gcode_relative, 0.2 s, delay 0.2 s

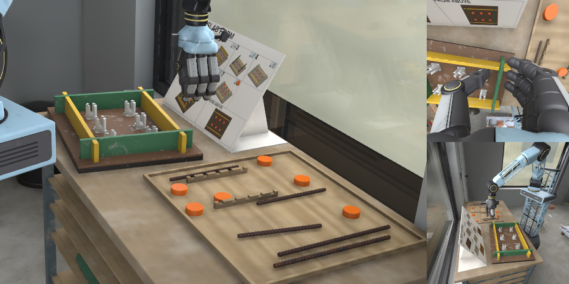R 773 122 974, -1 0 -100, -32 -95 1, 33, tips 0 -29 176, 30 27 178, 0 27 178, -30 27 178. Camera -492 -1058 1556, 70 60 -39, 67 -74 6

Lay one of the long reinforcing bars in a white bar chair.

G91 G1 X0.0 Y0.0 Z0.0 A0.0 B0.0 C0.0 S33.2
